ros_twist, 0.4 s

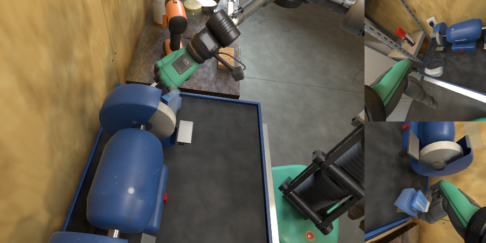R 513 -524 1043, 7 -47 -88, 99 17 -1, 29, tips 15 16 124, 15 75 125, 6 45 63, -10 42 56, -22 41 51. L 491 -76 1255, 0 0 -100, -100 0 0, 96, tips 15 12 123, 21 -106 124, 4 -106 125, -13 -107 122, -28 -104 102. Camera 769 -170 1534, -39 -41 -83, -78 62 6

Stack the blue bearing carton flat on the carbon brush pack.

right_twist: {linear: {x: 0.001, y: 0.005, z: -0.020}, angular: {x: 0.02, y: -0.01, z: -0.01}}
right_gripper: {position: 0.014}
right_thumb: {thumb_x: 0.000, thumb_y: 0.000, thumb_z: 0.000}
right_index: {index_x: 0.000, index_y: 0.000, index_z: 0.000}
right_middle: {middle_x: 0.000, middle_y: 0.000, middle_z: 0.000}
right_ring: {ring_x: 0.000, ring_y: 0.000, ring_z: 0.000}
right_little: {little_x: 0.000, little_y: 0.000, little_z: 0.000}
left_twist: {linear: {x: 0.000, y: 0.000, z: 0.000}, angular: {x: 0.00, y: 0.00, z: 0.00}}
left_gripper: {position: 0.096}
left_thumb: {thumb_x: 0.000, thumb_y: 0.000, thumb_z: 0.000}
left_index: {index_x: 0.000, index_y: 0.000, index_z: 0.000}
left_middle: {middle_x: 0.000, middle_y: 0.000, middle_z: 0.000}
left_ring: {ring_x: 0.000, ring_y: 0.000, ring_z: 0.000}
left_little: {little_x: 0.000, little_y: 0.000, little_z: 0.000}
